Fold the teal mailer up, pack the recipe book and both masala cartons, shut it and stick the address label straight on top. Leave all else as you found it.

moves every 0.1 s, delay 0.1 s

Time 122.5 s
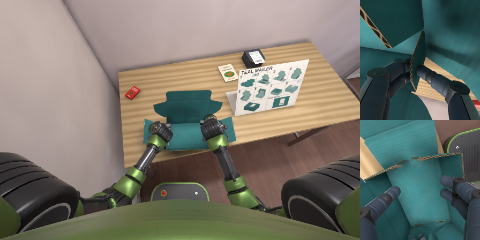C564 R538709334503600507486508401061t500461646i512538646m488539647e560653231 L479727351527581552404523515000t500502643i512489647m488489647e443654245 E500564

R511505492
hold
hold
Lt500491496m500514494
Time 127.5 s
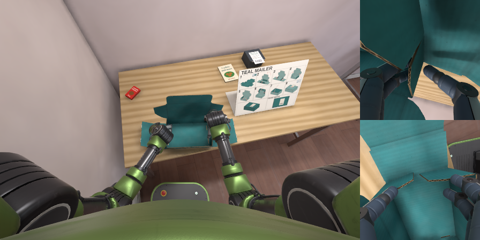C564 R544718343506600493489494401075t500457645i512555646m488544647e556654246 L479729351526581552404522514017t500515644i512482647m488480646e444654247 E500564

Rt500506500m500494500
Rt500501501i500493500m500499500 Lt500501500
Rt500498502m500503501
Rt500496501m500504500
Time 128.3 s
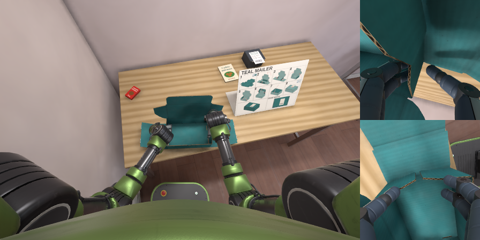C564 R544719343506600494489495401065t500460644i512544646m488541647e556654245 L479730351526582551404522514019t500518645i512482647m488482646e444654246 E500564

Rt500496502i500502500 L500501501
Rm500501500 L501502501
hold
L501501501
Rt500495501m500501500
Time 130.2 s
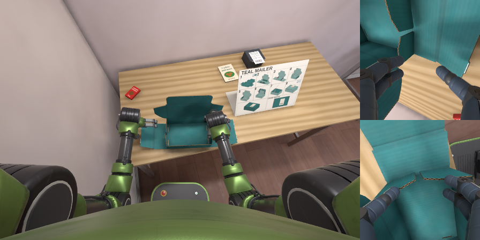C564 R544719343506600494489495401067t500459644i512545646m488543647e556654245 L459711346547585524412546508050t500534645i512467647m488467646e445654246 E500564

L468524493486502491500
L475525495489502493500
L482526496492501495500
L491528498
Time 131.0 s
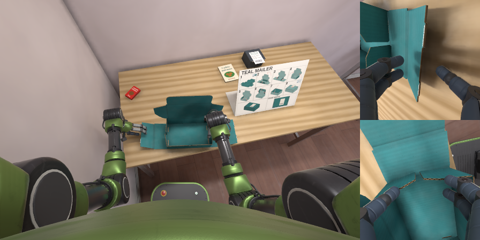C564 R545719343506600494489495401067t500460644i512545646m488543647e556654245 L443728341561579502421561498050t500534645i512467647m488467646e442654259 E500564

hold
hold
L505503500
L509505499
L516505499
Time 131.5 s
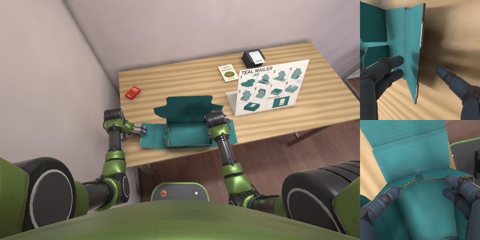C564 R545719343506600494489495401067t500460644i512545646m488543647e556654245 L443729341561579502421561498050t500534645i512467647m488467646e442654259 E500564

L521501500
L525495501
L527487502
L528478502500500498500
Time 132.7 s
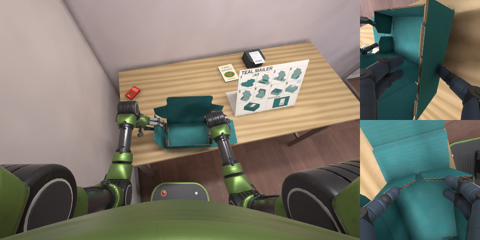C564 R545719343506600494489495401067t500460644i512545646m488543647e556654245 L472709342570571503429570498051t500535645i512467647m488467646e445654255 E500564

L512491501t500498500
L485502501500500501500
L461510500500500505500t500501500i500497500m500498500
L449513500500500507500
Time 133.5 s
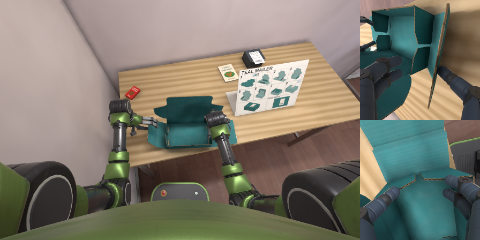C564 R545719343506600494489495401067t500460644i512546646m488543647e556654245 L460709342568573503427568498054t500536645i512465647m488465646e444654256 E500564

L442515493500500509500
L455516486500500511500
L471515483499500514500
L486511486499500511500
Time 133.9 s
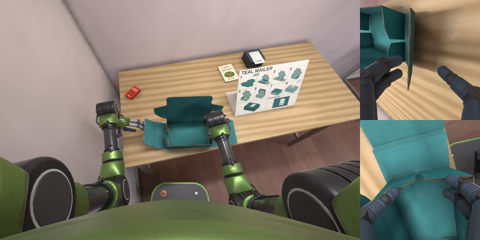C564 R545719343506600494489495401067t500460644i512546646m488543647e556654245 L440714340560580503420561498054t500536645i512465647m488465646e443654256 E500564

L495505493
hold
L501501500500500501500
hold
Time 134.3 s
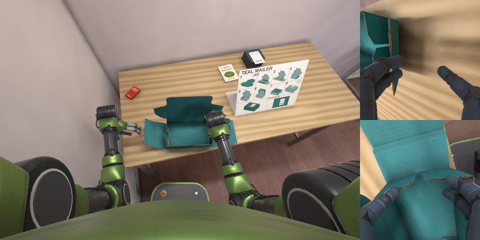C564 R544719343506600494489495401067t500460644i512546646m488543647e556654245 L436716337553585502415553497054t500536645i512465647m488465646e444654253 E500564

hold
R501512496497500500500 L503507501500500501500
R501513495498500500500 L505515501500500503500
R501513495499500500500 L507521502500501503500
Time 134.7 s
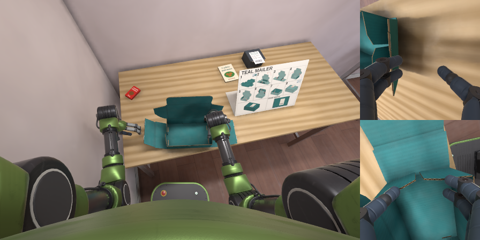C564 R544719343506600494489495401067t500460644i512546646m488543647e556654245 L437717337552585502415552497054t500536645i512465647m488465646e444654253 E500564

R500513495499500501500 L507521502500501503500
R500513495499500501500 L505515502
L503508501500500502500
hold
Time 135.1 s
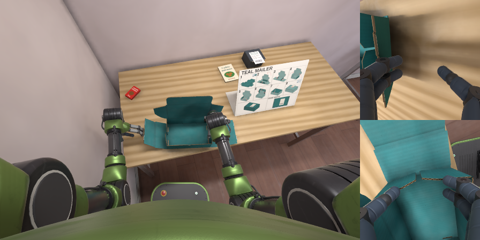C564 R544719343506600497489497401065t500460644i512542645m488543647e556654243 L438723337550587502413550498054t500536645i512465647m488465646e444654253 E500564

hold
hold
L515493501500500499500
L530487502500500497500
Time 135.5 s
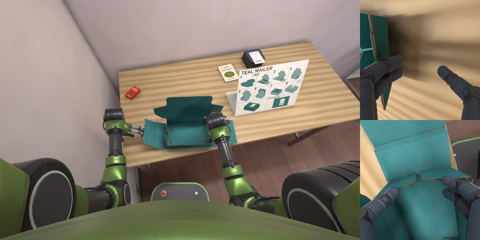C564 R544719343506600497489498401065t500460644i512541645m488543647e556654243 L439724337549587502413549498054t500536645i512465647m488465646e444654253 E500564

L542483502500500495500
L546483502500500493500m500499500
L551483502500500491500
L556484502500500489500
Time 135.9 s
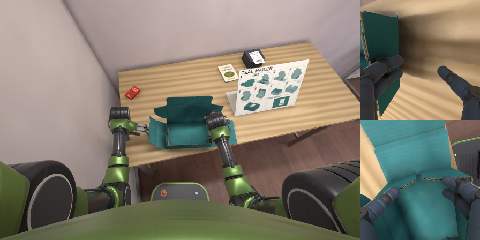C564 R544719343506600497489498401065t500460644i512541645m488543647e556654243 L450719338552585502415552498054t500536645i512465647m488465646e445654252 E500564

L559490502500500489500
L559497502500500490500
L554504502500500496500
L547509501500500502500m500500501
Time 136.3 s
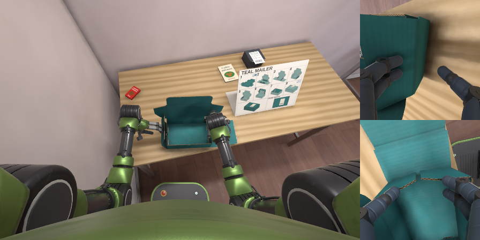C564 R544719343506600497489498401065t500460644i512541645m488543647e556654243 L467715338561579502421561498054t500536645i512465647m488465646e445654252 E500564

L538514500502500509500
L529517499504500514500i500499500
L520519498505499520500t500496500i500503500m500503500
L512520497507499525500t500492499i500506500m500506499
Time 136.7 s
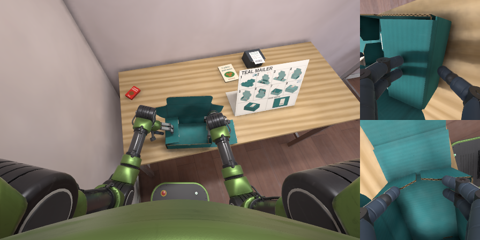C564 R544719343506600497489498401065t500460644i512541645m488543647e556654243 L483719338556582504417556499054t500536645i512466646m488465647e446654253 E500564

L507518496509498525500
L503516495510498522500t500496499i500503500m500503499
L501514494511498516500t500495500i500504500m500503500
L499512495511498512500t500495500i500505500m500503500
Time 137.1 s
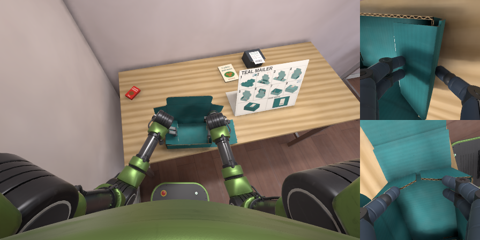C564 R544719343505600497489498401065t500460644i512541645m488543647e556654243 L485725337532594513405532501044t500531645i512470646m488470646e448654253 E500564

L498510495512498509500m500503500
L497508496512498507500t500496499i500505499m500504499
L496507496512499506500t500496499i500505499m500504499
L496506497512499505500
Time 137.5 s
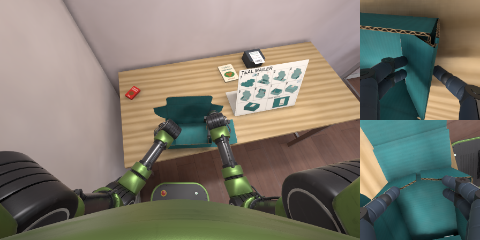C564 R544719343505600497489498401065t500460644i512541645m488543647e556654243 L484728336520594526402520502037t500527645i512473646m488473646e446654250 E500564

L495505497512499504500t500497500m500502500
L495505497511499502500i500504500m500502500
L495504498511500501500t500497500i500505500m500502500
L495504498511500501500t500497500i500506500m500503500
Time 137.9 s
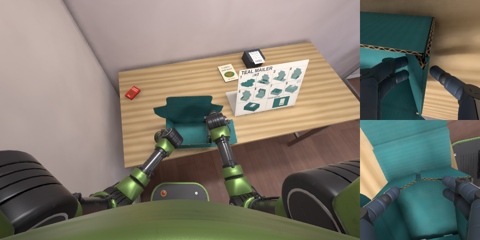C564 R544719343505600497489498401065t500460644i512541645m488543647e556654243 L483730336515591540401515504031t500523644i512474646m488476645e443654246 E500564

L494505498512500501500t500496499i500508499m500504500
L494506498511500501500t500495499i500509499m500505500
R501513496 L495508500508499502500t500495499i500511498m500505499
L496510502t500495499i500511498m500506499
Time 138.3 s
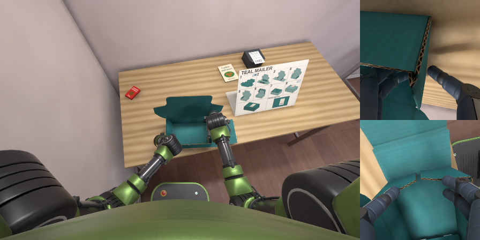C564 R544719343505600497489498401065t500460644i512541645m488543647e556654243 L482730335515585550401514506027t500520644i512474646m488478646e440654242 E500564

L496511504501498503500t500496499i500511498
L496511505500498503500t500497499i500511498m500505499
Lt500497499i500511498m500506499
Lt500497498m500506498
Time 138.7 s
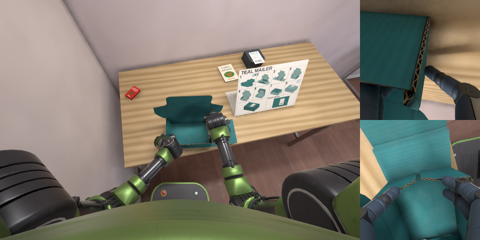C564 R544719343505600498490498401065t500459644i512541645m488543647e556654244 L482732336513582555401512505019t500515643i512477646m488481645e440654243 E500564

Lt500494498i500514497m500509498
Lt500494498m500509497
Lm500509498
hold
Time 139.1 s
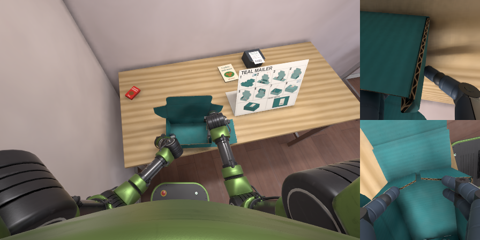C564 R544719343505600498490498401065t500459644i512541645m488543647e556654244 L482733337512582555401511505015t500513642i512480646m488483645e441654244 E500564

Lt500495499i500511497
hold
R501509496
R501501496
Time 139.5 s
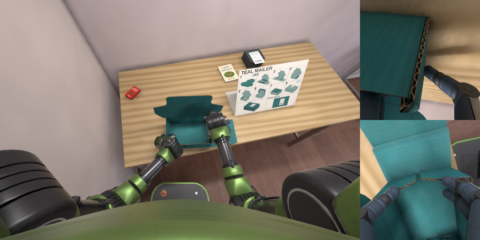C564 R544719343505600498490498401065t500459644i512541645m488543647e556654244 L482733337512582555401511505014t500513642i512480646m488483645e441654244 E500564

R499488497497502500500t500494501i500507501m500502500
R495472498497504501500t500489502i500511502m500509501
R479463501497511502500t500483501i500515501m500517501 Lt500494498i500511497m500509497
R455469501496522505500t500483500i500515500m500517500
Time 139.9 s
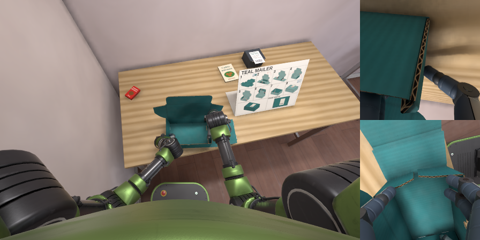C564 R543714341504600495487496401081t500451646i512550647m488548647e556654242 L481733336511583555401511504012t500513642i512482645m488484645e441654242 E500564

R435481501496533508500m500512499 Lm500508498
R424492501495541510500
R420497501495545511500
R419498502495548511500
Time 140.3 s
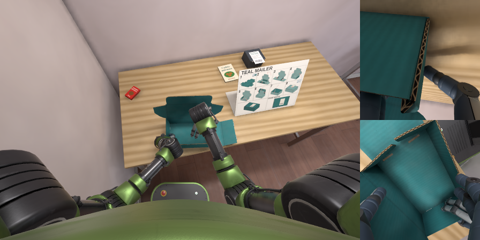C564 R522708342493599491452488413108t500437646i512562647m488562647e553654251 L481733336511583555401511504012t500513642i512482645m488485645e441654243 E500564

R420496504495549511500
R421493506495547511500
R421489508495544510500
R422487510496541510500
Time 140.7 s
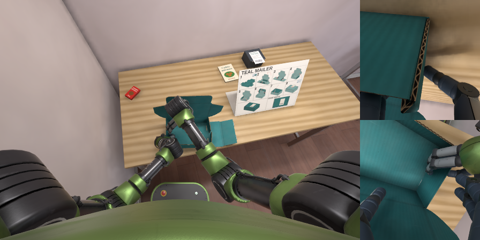C564 R495706343476597494416476451109t500436646i512562647m488563647e543652265 L481733336511583555401511504012t500513642i512483645m488485645e441654242 E500564

R427488511496536509500
R438492511497530507500
R455495508498522505500
R475497504
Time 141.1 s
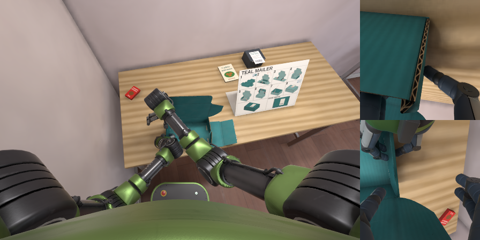C564 R473703347466594501407467485109t500436646i512562647m488563647e530646277 L481733336511583555401511504012t500512642i512483645m488485645e441654242 E500564

hold
R498500500
hold
hold
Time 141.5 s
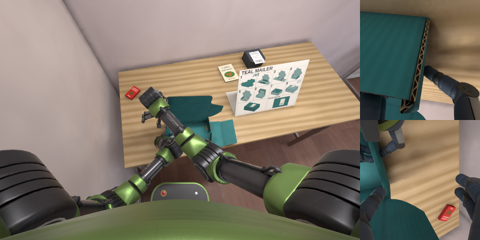C564 R467702348465593504406465496109t500436646i512562647m488563647e527644280 L481733336511583555401511504011t500512642i512483645m488485645e441654242 E500564

R500507500
R500515499
R500520499
R500520499
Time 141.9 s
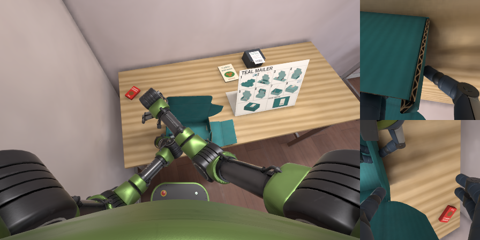C564 R467706348464593504407465496109t500436646i512562647m488563647e527644280 L481733336511583555401511504011t500512642i512483645m488485645e441654242 E500564

R501517500
R501515499
R501513499
R501512499
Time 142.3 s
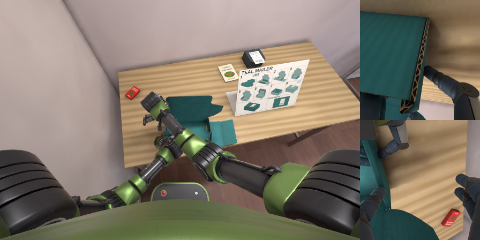C564 R467711348464593504407465496109t500436646i512562647m488563647e526643280 L481733336511583555401511504011t500512642i512483645m488485645e441654242 E500564

R501513499t500499500 Lt500493498m500508497
R500514499
R500515499 Lt500493498i500507498m500507497
R500515498 Li500506499
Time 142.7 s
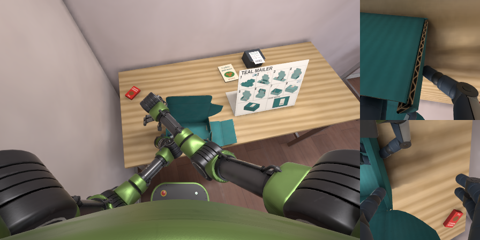C564 R467713349467594505406467496110t500435645i512562647m488563647e525643282 L481733337511583555401510504006t500511642i512487645m488488644e441654243 E500564

Lt500493498
Lt500493498m500506499
Rt500504502
Rt500505502 Lt500492497i500506498m500506498
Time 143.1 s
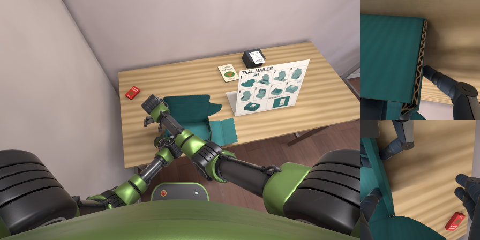C564 R468716348466594504406466496113t500432644i512562647m488563647e526643281 L481733336511583555401510504006t500511642i512488645m488489644e441654242 E500564

Rt500506502 Lm500507498
Rt500507502 Lt500491497i500506498
R501500499t500507502
R505499499t500507502
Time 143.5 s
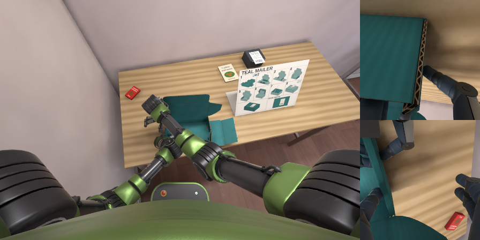C564 R468716348465594504406465496112t500433645i512562647m488563647e526643280 L481733336511583555401510504005t500511642i512488645m488489645e441654242 E500564

R507495499t500507502
R508490499t500507501
R505485500 Lm500507497
R502481500500500501500
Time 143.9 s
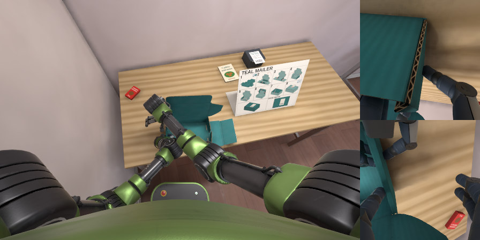C564 R470715348465593504406465496108t500437646i512562647m488563647e527644279 L481733336511583555401510504005t500510642i512488645m488489645e441654242 E500564

R496482499t500503500
R491486499t500500499
R490491499t500496499
R493495499t500495499
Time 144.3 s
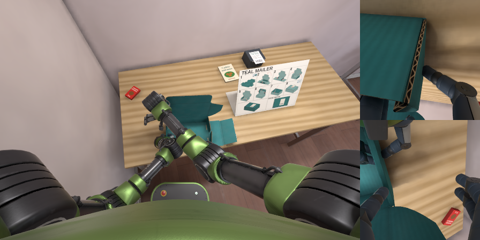C564 R468709348464593504407464496105t500441646i512562647m488563647e528644279 L481733336511583555401511504005t500510642i512488645m488489645e441654242 E500564

hold
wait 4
R501499499
R502499498
hold
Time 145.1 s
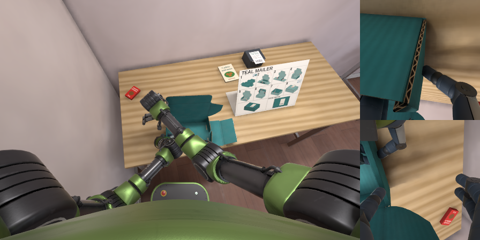C564 R467709348464593504407464496109t500436645i512562647m488563647e527644280 L481733336511583555401511504005t500510642i512488645m488489645e441654242 E500564

hold
hold
R500503500500499500500 Lt500490496i500508497m500510496
R499507500500498500500 Lt500487494i500511496m500512494
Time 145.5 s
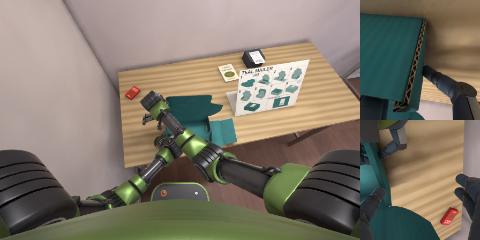C564 R467708348464593504407464496109t500436645i512562647m488563647e527644279 L481733336511583555401511504005t500510642i512488645m488489645e441654242 E500564

R499510500
R500511500 Lt500487494i500512496m500513494
R501511500
R501511499 Lt500490496i500509497m500510496
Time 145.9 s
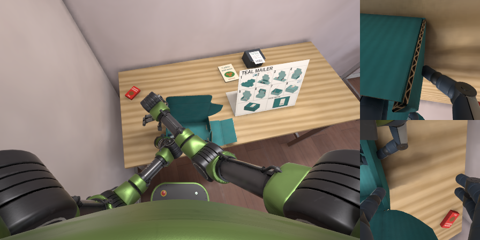C564 R467711348464593503407465494109t500436645i512562647m488563647e526643280 L481733336511583555401511504003t500509642i512489646m488489645e441654242 E500564

R502514499 Lt500497499i500503499m500503499
R502516499 Lt500501500i500499500m500499500
R502518499t500498501
R501519499t500497501
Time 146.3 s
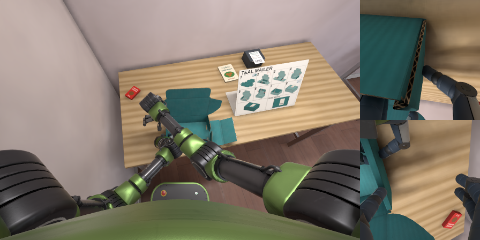C564 R467712349467594504406468494107t500438645i512562647m488563647e525643282 L481733337511583555401511504006t500511643i512487646m488488645e441654244 E500564

R501520499t500496501 Lt500499499
R501521499 Lt500498499
Rt500495500 Li500501499m500501499
R502521499t500494500 Lt500497499m500502499
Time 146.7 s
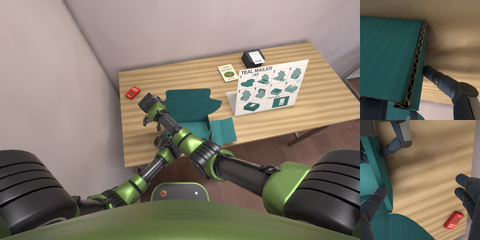C564 R467713350470595505405470495106t500439646i512562647m488563647e524642283 L481734337511583555401511504007t500512642i512487646m488487645e441654244 E500564

hold
Rt500493500 Li500502499
Rt500492500 Lt500497499
Lm500503499
Rt500491499
R502520499 Lt500497499
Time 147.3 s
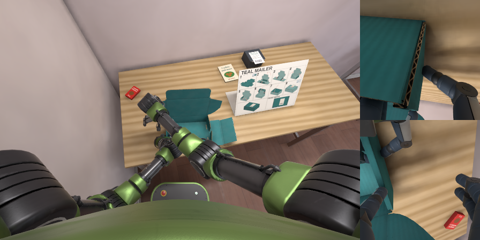C564 R467713350471595505404471495107t500438646i512562647m488563647e523642283 L481734337511583555401511504006t500511642i512487646m488487645e441654244 E500564

R502514499t500490498 Lt500501499i500498499m500499499
R502504499 Lt500502500
R502492499t500490498 Lm500498500
R503479499 Lt500502500i500498500
R513472499t500505499i500492500m500492500 Lt500501500
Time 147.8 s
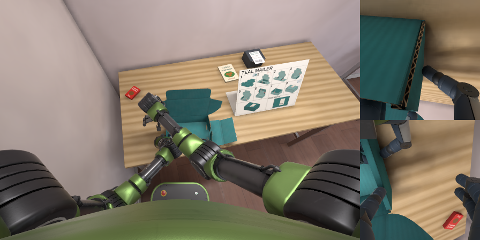C564 R467712348469595504405469494110t500435646i512562647m488563647e525642281 L481733336511583555401511504010t500512642i512485645m488486645e442654243 E500564

R529474499500500505500t500512500i500488500m500488500 Lt500502501i500498501m500498501
R548483498499500504500t500513501i500488500m500488500 Lt500504502i500497501m500497501
R565492498499500504500t500512500i500488500m500488500 Lt500506503i500497501m500497501
R575497499499500504500t500512500i500488500m500488500 Lm500497501
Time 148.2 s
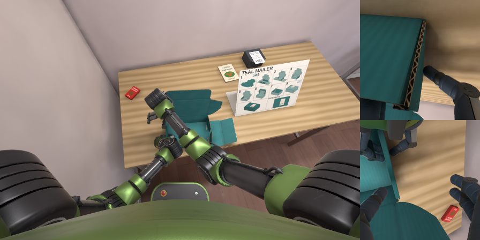C564 R475704348464593503407464494095t500441645i512553647m488553647e532646277 L481733336511583555401511504013t500514643i512483645m488484645e441654242 E500564

R580501500499500503500t500512500i500488500m500488500 Lt500504502
R581503500499500503500t500512500i500488500m500488500 L501493500i500499501
R581505499499500503500t500512500i500495500m500495500 L501480499
R581506499499500503500t500512500i500495500m500495500 L500465499t500505500i500496500m500496500
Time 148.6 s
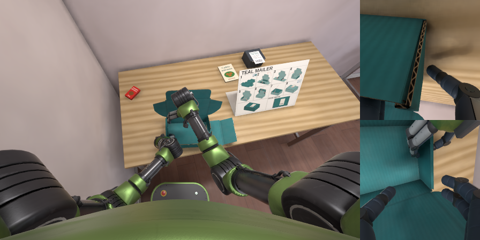C564 R500704348459591502409460495068t500454646i512540647m488540647e544651269 L481733336511583555401511504021t500519645i512481646m488482646e441654242 E500564

R580507499499500503500t500505500i500496500m500496500 L499454499499500500500i500496500
R580508499499500503500t500501500i500499500m500499500 L501450499497501498500m500496500
R580510499499500503500t500506499i500494499m500494499 L506452501494501496500
R579511500500500503500t500502500i500498500m500498500 L519461505488502492500
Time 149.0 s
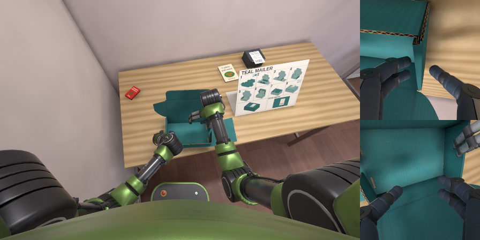C564 R527706348455589500411455495054t500464646i512535647m488535647e552653262 L481720336512584554401511504029t500524645i512478646m488478646e439654239 E500564

R578512500500500503500t500506499i500495499m500495499 L534473509481503488500
R573513500500500503500t500499500i500501500m500501500 L547490512475504484500
R568513500499500503500i500501500m500501500 L555507514470505481500
R561512500499500504500 L554525514470505480500
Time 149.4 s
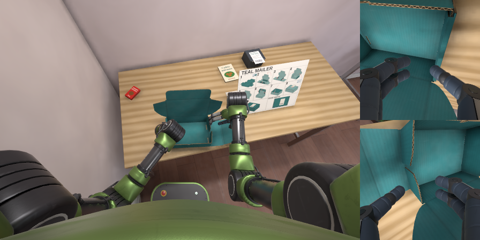C564 R550709348452588500413452495047t500468645i512532646m488532646e557653262 L488710338521589540402521504030t500524645i512477646m488477646e444654246 E500564

R555513499499500505500 L547540512473504482500
R548514498499500506500 L533550508480503487500
R542516496499500506500 L517553503489501492500
R534517497499500506500 L506547500
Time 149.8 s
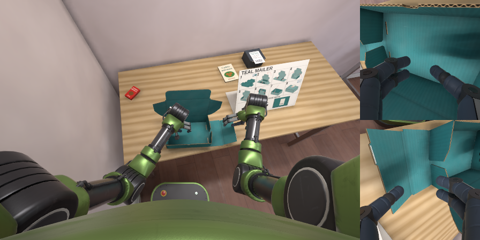C564 R572715348446584498416446496050t500466645i512533646m488533646e561652265 L507721341543590506410543498030t500524645i512477647m488477646e455652264 E500564

R526520497499500505500 L500537498
R516523498 L499524498
R505527498 L499513499
R499524499500500500500
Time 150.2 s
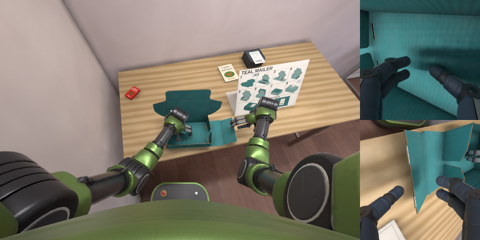C564 R582721347440580497420440497050t500466645i512533646m488533646e566651271 L509735342546589502411546496028t500522644i512477646m488477646e458651269 E500564

R497516500 Lt500505502
R499507501 Lt500507503
Lt500508504
Lt500509504
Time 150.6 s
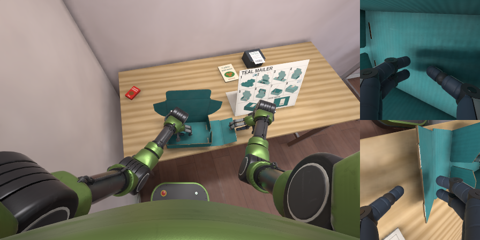C564 R582728348440580497420440497050t500466645i512533646m488533646e567650273 L509735342545589503411545496025t500519643i512477646m488477646e458651270 E500564

Lt500511504
R499500499 Lt500512504
R498504500 Lt500513504
R497509500
R492510500 Lt500514504
